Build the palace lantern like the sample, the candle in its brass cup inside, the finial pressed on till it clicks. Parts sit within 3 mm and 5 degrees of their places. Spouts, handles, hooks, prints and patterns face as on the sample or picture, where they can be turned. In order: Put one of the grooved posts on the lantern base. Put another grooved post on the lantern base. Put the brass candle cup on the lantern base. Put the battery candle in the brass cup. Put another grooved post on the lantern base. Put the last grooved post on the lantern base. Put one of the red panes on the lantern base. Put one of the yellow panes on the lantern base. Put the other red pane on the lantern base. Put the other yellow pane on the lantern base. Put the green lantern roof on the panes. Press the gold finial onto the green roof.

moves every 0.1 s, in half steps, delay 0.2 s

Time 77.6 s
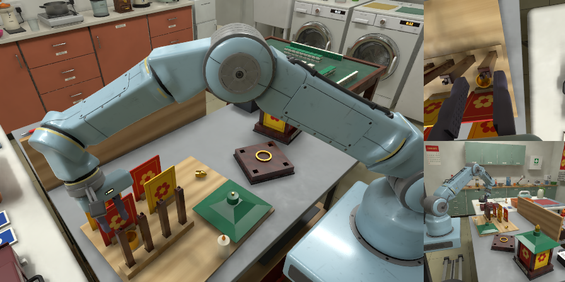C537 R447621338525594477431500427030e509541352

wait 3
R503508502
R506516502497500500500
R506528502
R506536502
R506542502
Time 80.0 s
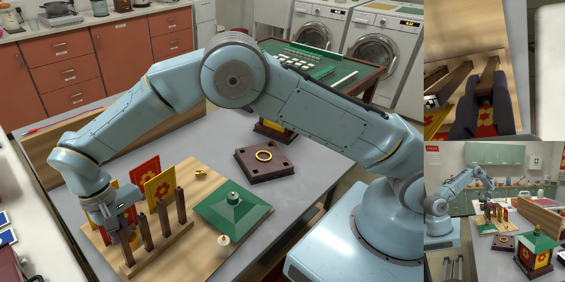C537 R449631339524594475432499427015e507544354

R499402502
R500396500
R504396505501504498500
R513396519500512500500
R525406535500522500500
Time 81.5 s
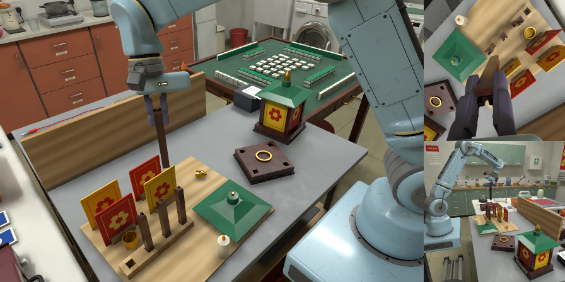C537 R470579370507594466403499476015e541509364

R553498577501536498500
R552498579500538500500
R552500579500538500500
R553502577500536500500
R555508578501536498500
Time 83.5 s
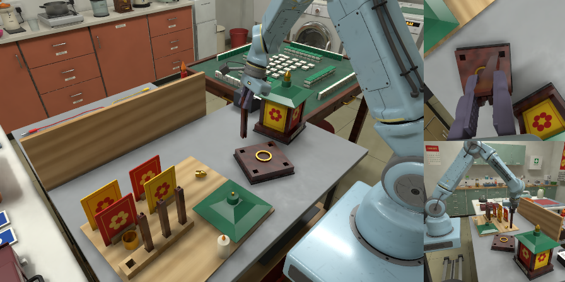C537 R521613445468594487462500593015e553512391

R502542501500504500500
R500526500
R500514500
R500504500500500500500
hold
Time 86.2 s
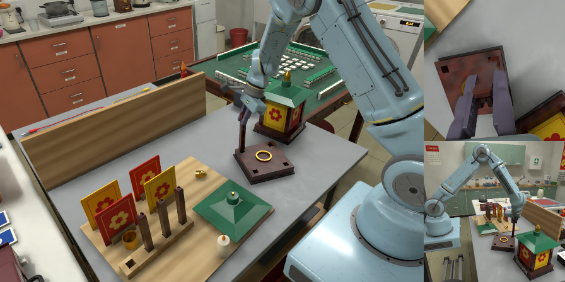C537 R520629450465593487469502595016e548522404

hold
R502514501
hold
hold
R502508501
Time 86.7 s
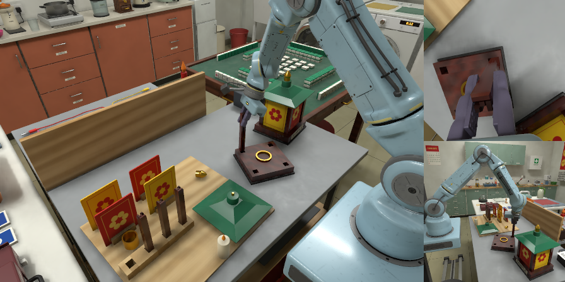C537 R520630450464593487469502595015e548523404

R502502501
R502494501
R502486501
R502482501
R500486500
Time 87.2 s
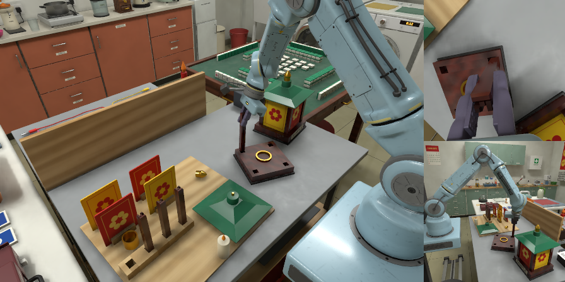C537 R520630451465593487469502595015e548523403

R500494500
hold
hold
hold
R500504500499500502500
R498508499498502503500
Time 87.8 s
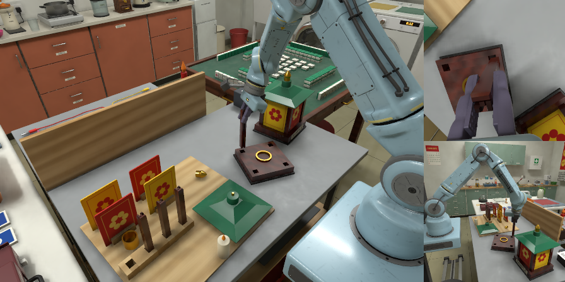C537 R521627451466593487469502595015e549521402

R500510500498502503500
R500512500
R500516500
R500518500
R500522500
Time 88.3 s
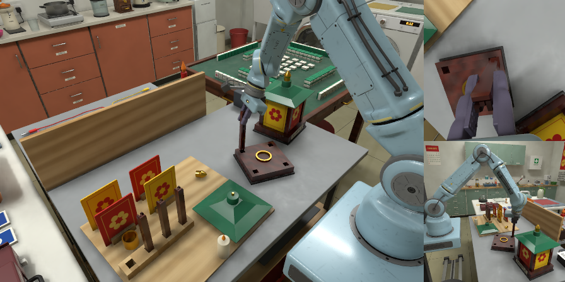C537 R520629451464592486470502595015e549522404

R498532499
R497538498
R497540498
R500528500
R503518500
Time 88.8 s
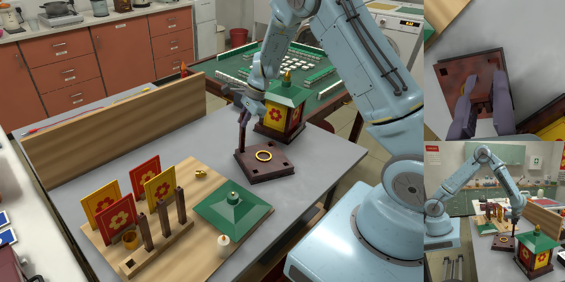C537 R520631450463592486470502595016e549524405

hold
hold
hold
R502510501
R502504501
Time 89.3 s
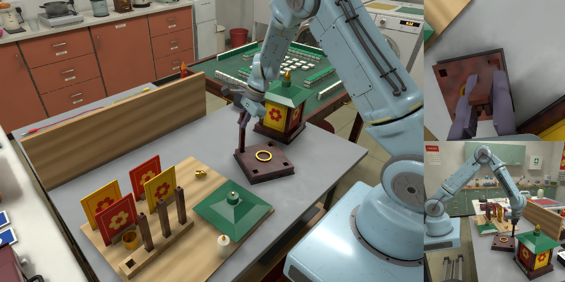C537 R520632450462592486470502595015e549524406

R503496502
R504486501
R500482500
R500486500
R500492500
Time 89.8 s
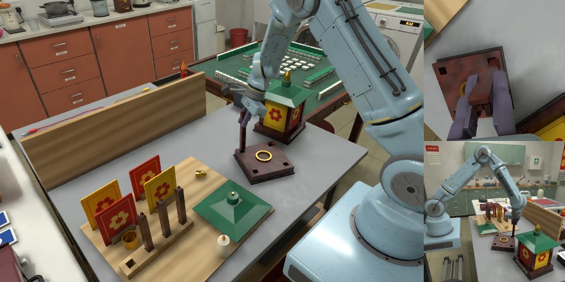C537 R521631451464592486470502595015e549523405

hold
hold
hold
hold
R500504500500500503500
R499508502499500504500
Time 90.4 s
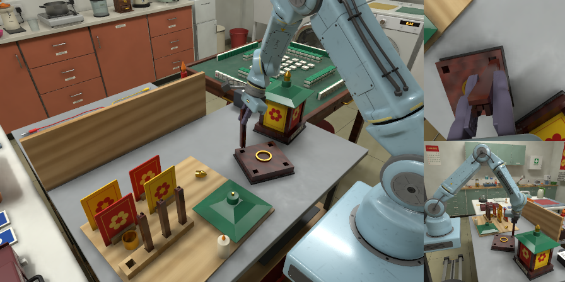C537 R521629451464592486470502595015e549522404

R500512500498500503500
R498514499498500503500
R500516500
R500518500
R498522499
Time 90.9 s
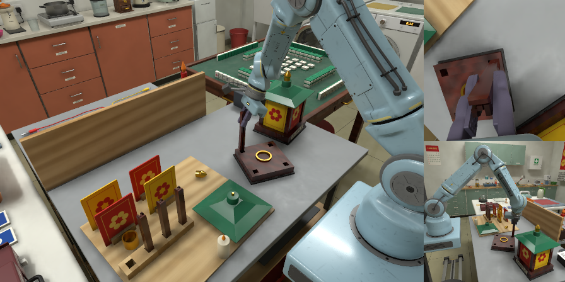C537 R520631451461591486470502595015e550523406

R498532499
R497538498
R497542498
R498528499
R503518500
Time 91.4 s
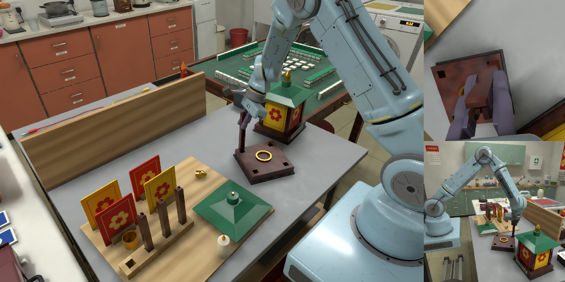C537 R520633451460591486470502595016e550525407

hold
hold
hold
R500522500
R500528500
R498538499
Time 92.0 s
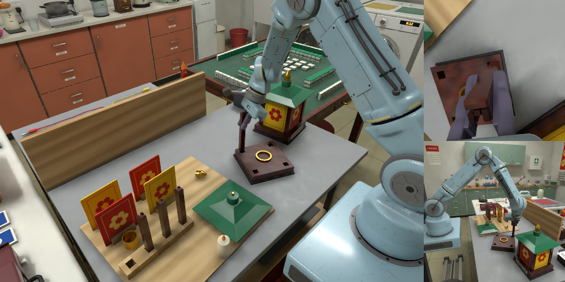C537 R520634451460590485470502595015e550525408

R498546499
R500546497
R500536497
R500518497
R501508498
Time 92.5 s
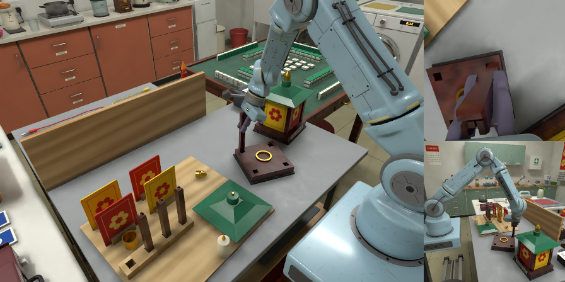C537 R520637451460590486470502595016e549527409

R501506498
hold
hold
R505502496
R506496495
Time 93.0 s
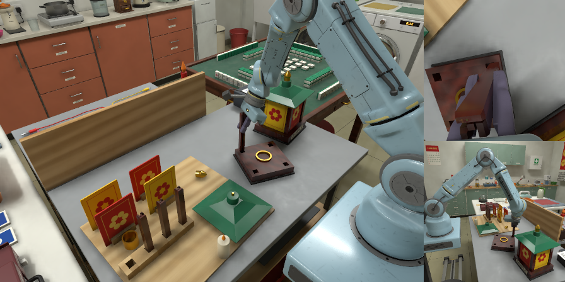C537 R520637451460591486470502595015e549527409

R505492493
R503490495
hold
hold
hold
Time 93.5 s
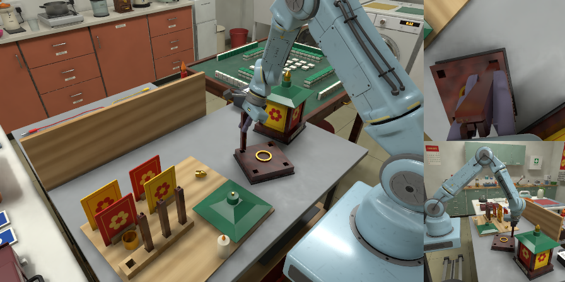C537 R521635450461591486470502595015e550525408

R500500497502500501500
R499500494503498502500
R499500494503498502500
R499500494503500502500
hold
hold
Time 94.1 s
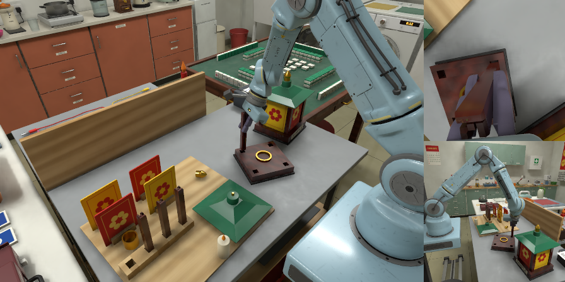C537 R521635449460591487469500595015e550524407

R500502500
hold
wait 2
R500506500
R498512499
R498516499
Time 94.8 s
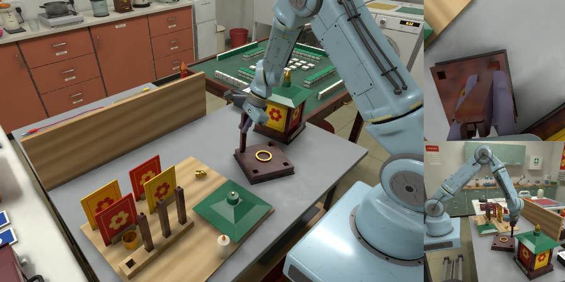C537 R521635448459591488469499595015e551524407

R500518500
R500522500e490516510
R498530499e489520512
R498530499e491520513
R498524499
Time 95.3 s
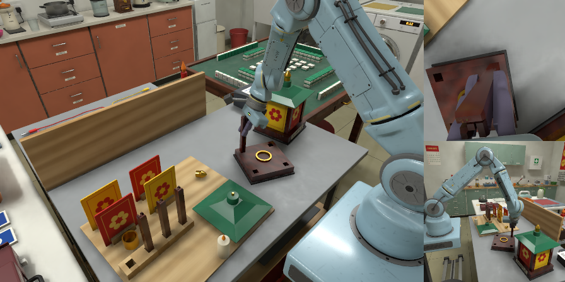C537 R521639448459591488469499595015e549526409

R498510499
R500502500
R500500500
hold
hold
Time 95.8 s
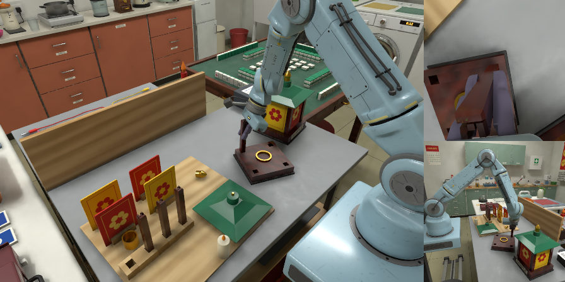C537 R521642448459591488469499595015e549528410

R500500500500500500515
hold
hold
hold
R499498502
R498496506
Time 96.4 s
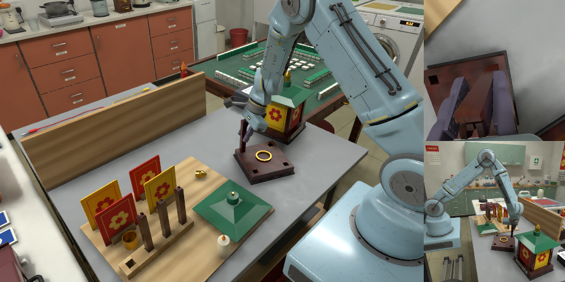C537 R521642448459591488469499595030e549528410

R498490506
R499480504
R499462502
R499440502
R497422498
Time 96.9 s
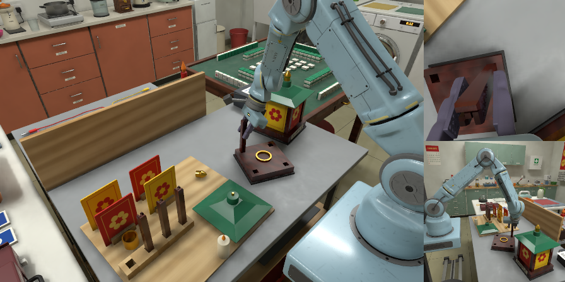C537 R521639449459591488469499595030e549527409

R491412489500498500500
R474426467500496500500
R453460435500492500500
R441492414501488498500
R437500409501486498500
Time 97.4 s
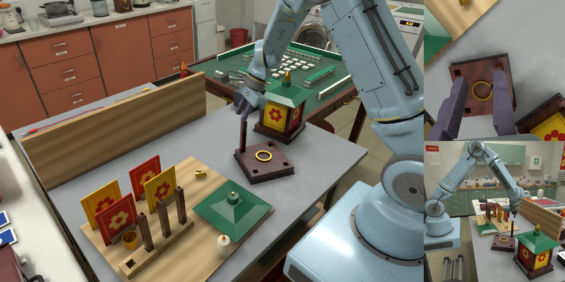C537 R517619444459590487467499595030e552516397

R437498409500486497500
R437500409500486497500
R437502409501486498500
R437500409501484498500
R439500413501486498500
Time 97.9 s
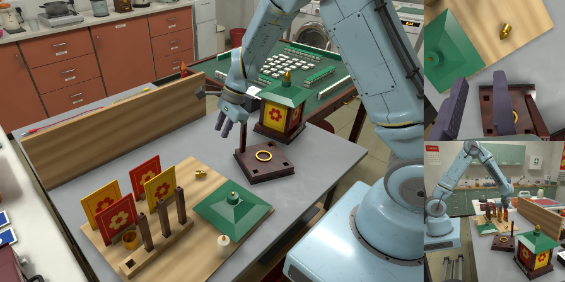C537 R500619419463591482456499590030e547511384

R439500413501486498500
R438500407501484498500
R435500408502484497500
R439500410502486497500
R439500410501486498500
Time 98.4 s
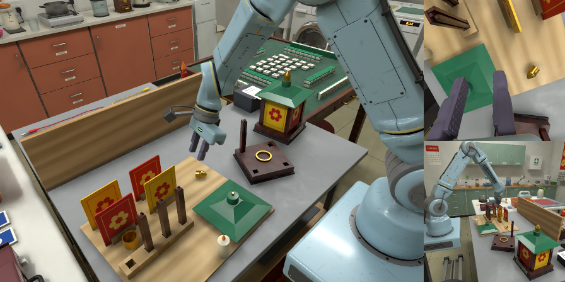C537 R483619394468592479443499582030e540511371

R437500409501486498500
R435500408501486498500
R440500411501486498500
R444500416500486500500
R450504425502488501500
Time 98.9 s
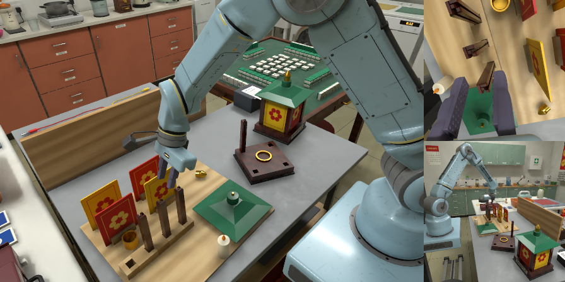C537 R466619370473593476433500574030e532514357

R458508441
R470512459500496500500
R483514478
R494512491
hold
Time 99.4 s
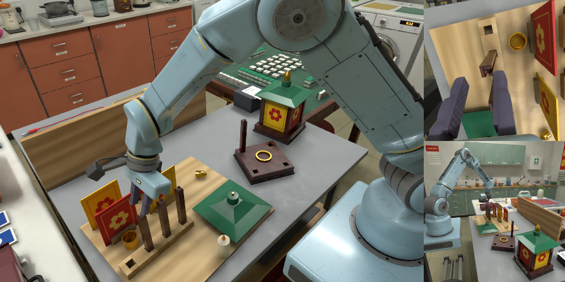C537 R455621354475594475427499569030e526519347

hold
hold
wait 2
R500508500
R502516501
R503530500
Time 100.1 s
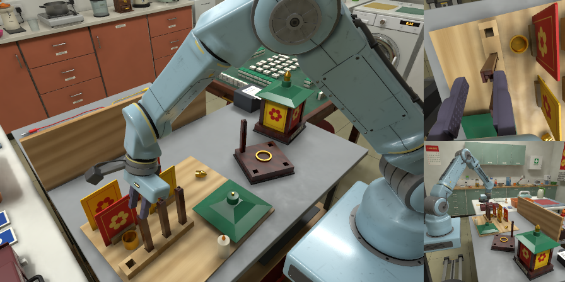C537 R455622353475593475427499569030e525520347

R503538500
R501542498
R501538498
R502528497
R503518500500500500470
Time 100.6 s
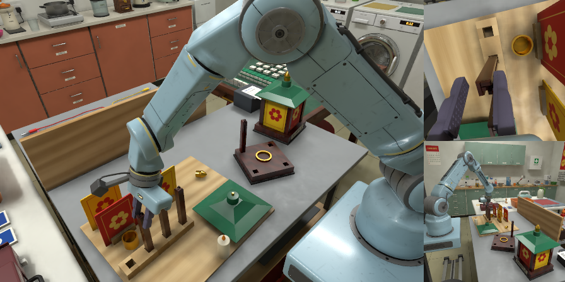C537 R455631353475594475427499569030e521524348

R501508498
R501502498
hold
hold
hold
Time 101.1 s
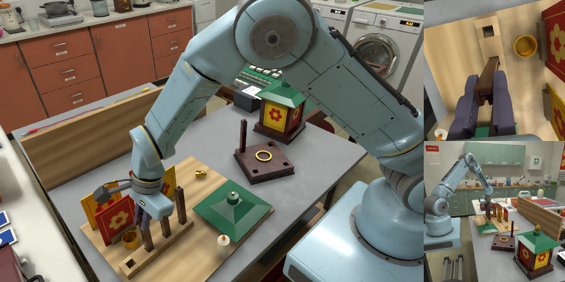C537 R456634352475594475428499569015e519526349

R500488500
R500474500
R500452500
R500432500
R500412500
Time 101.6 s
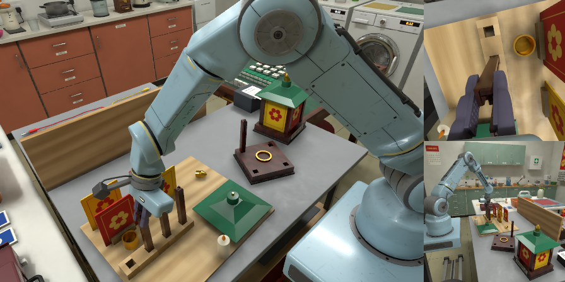C537 R456630352475593475427499569015e521524349

R502398501
R503390502501498498500
R505390506501494498500
R519400518500484500500
R533412533500474500500
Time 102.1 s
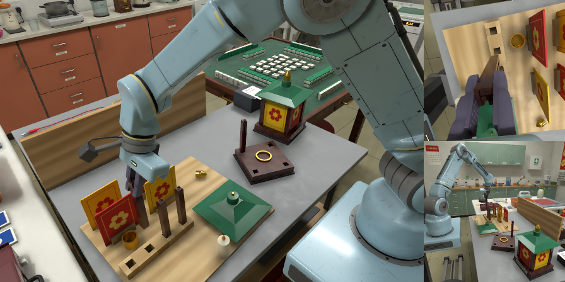C537 R456604352476594475426499568015e532513345

R542430544498466499500
R545448547498462499500
R549462549500460500500
R553470553500460500500
R554478555501462498500
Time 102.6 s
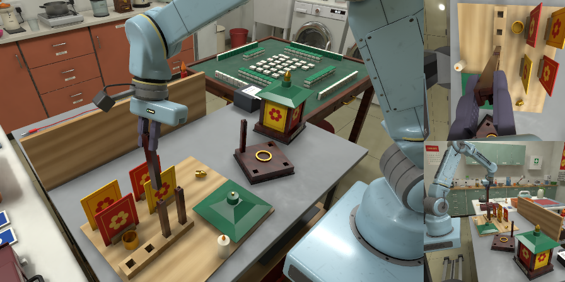C537 R466584362483594469411499545015e544505351

R554482558501462498500
R557484558500460500500
R557488558500460500500
R557492558500460497500
R557494558500462497500
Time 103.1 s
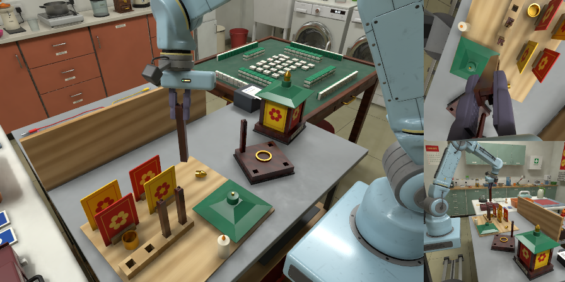C537 R480579376494594466401498514015e551502359

R558494560500462500500
R556496559500462500500
R556498559501460498500
R556500559501460498500
R557500558500462500500
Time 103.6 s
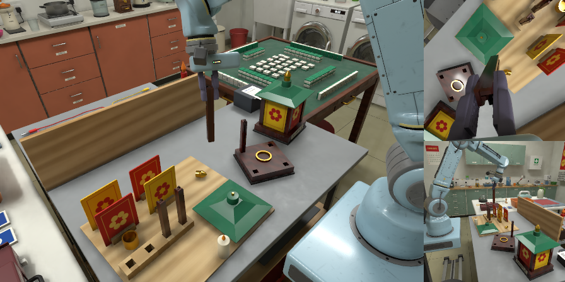C537 R497577394508594467404499474015e555501367

R556500559500462500500
R558502560501460498500
R556506559501462498500
R556508559500462500500e505502513
R556510559500462500500
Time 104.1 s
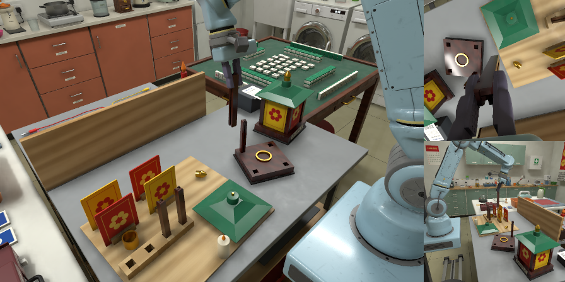C537 R511577408518594472417499444015e559501372

R556512559501460498500
R556516562501460498500
R553520560500460500500
R553524557500460500500
R551528556500462500500
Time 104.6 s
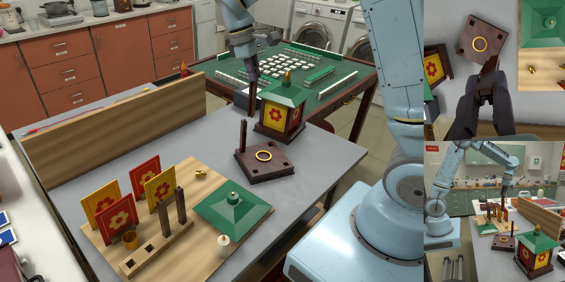C537 R527581426528594482446500416015e561502377

R549534555500462500500
R548542554500462500500
R545546551503460500500
R539552545503462500500
R535558540500462500500
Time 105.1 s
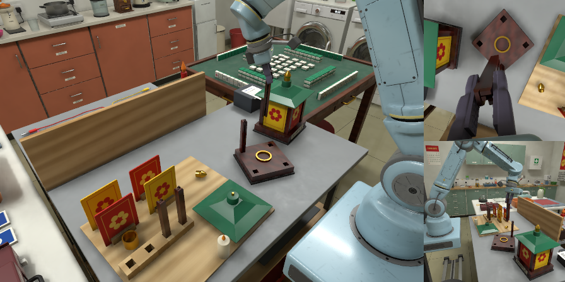C537 R541591441533594493479500402015e562504384

R531564536500462500500
R525568530502462501500
R519576526502462501500
R515580520500466500500
R509572511500478500500
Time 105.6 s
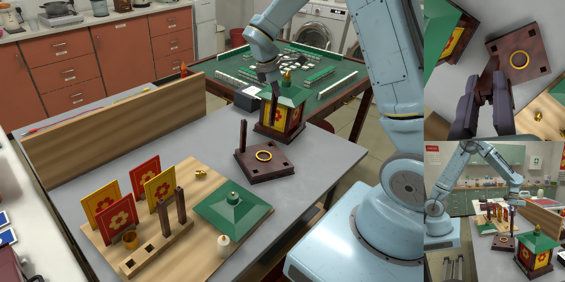C537 R549606451533594505512501401015e562508392

R505562506500486500500
R500544503
R500530500
R501514498
hold
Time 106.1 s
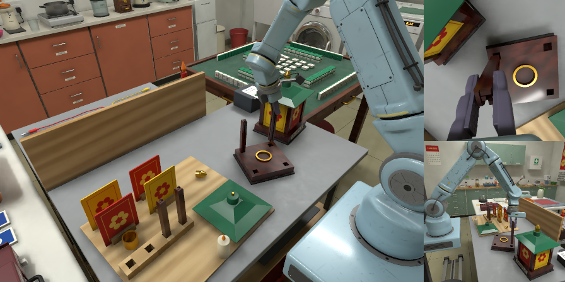C537 R551624454532594511531500405015e558515400

hold
R500504500
R500510500
R501514498
R501516498
R500518500
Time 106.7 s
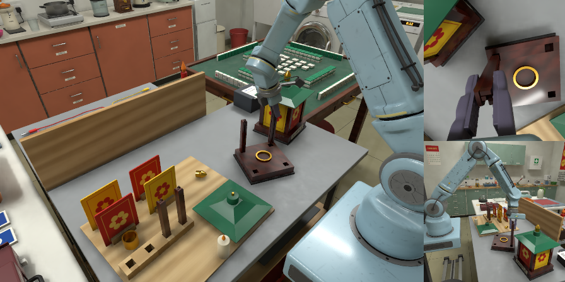C537 R551626454532594511531501405015e557516402

R500520500
R502522501
R502528501
R502530501
R502524501
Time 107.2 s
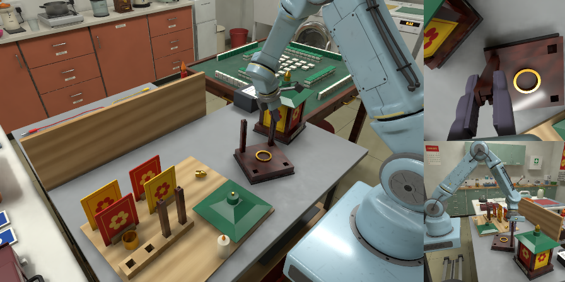C537 R551631454532594511531501405015e555518403

R500508500
R500502500
R500500500
hold
hold
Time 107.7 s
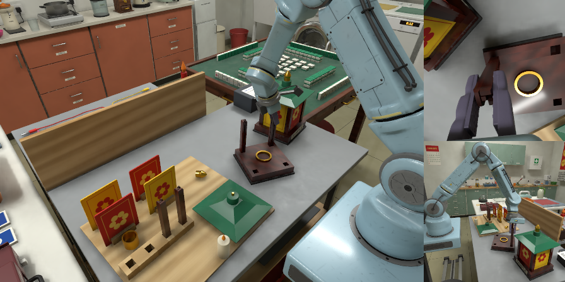C537 R551634454532594511531501405015e554520405

R500500500500498500515
hold
hold
hold
R501498498
R502496494
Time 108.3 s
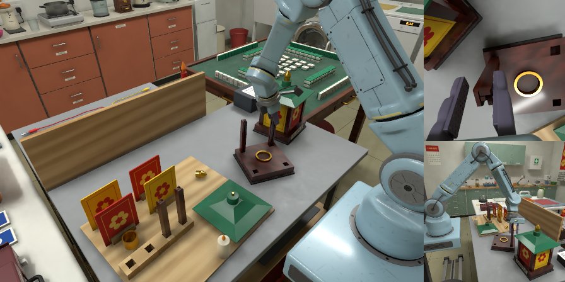C537 R551634454532594511531501405030e554520405

R503490492
R502482494
R502464497
R501440498
R493424490499502502500
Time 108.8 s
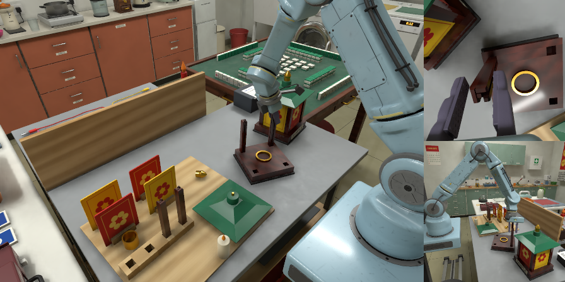C537 R552631453532594511532501405030e555518403

R477414477499506504500
R457420460497510508500
R439438444496514512500
R427460436495516514524
R419474428497516515500
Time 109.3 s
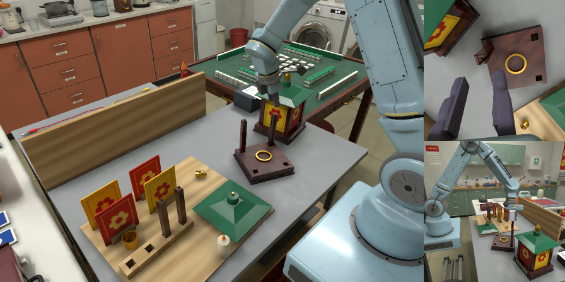C537 R547612447529595509528501404030e562508392

R420484429497518515500
R417490427497518515500
R417496427497518515500
R420500426498518516500
R417500427497518518500
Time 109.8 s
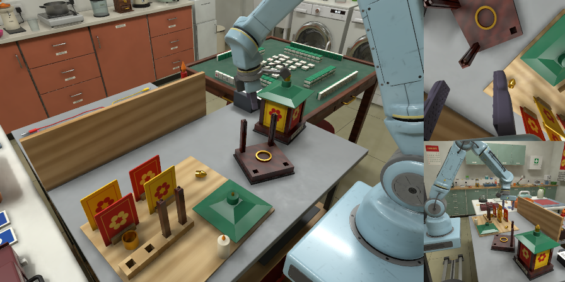C537 R528605430518598503514501401054e562503382

R416500425498518516500
R418500429501518516500
R419500428500516517500
R419500428500516517500
R418500429501518516500
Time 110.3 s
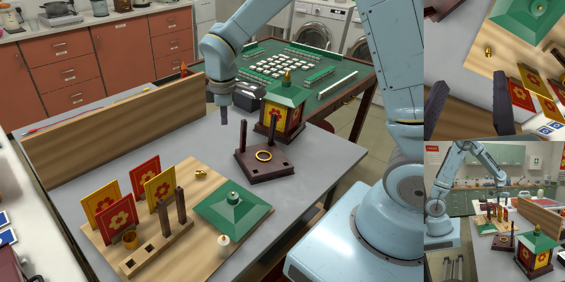C537 R504604409503600500495501400054e557503375

R418500429501518516500
R419500428503518517500
R417500427503518517500
R420500429504516515500e462512453
R418498429504516515500e461516448
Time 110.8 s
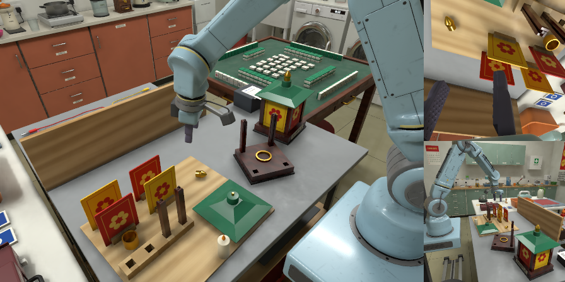C537 R484604391489599502481500402054e549505367

R416500428506518516500
R418502429506518516500
R419506431506518516500
R421514432505516513500
R424528434505514513500
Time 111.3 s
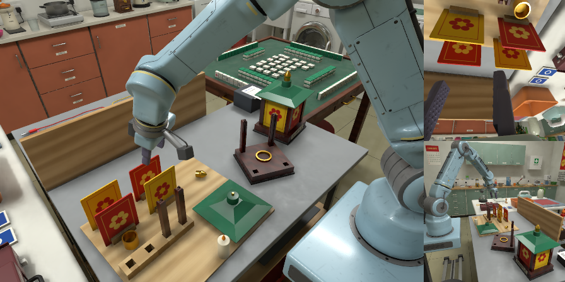C537 R459604369475596510463500407054e538509353

R438550446505512511500
R459578464503508507500
R480598483
R493608495
R500604500
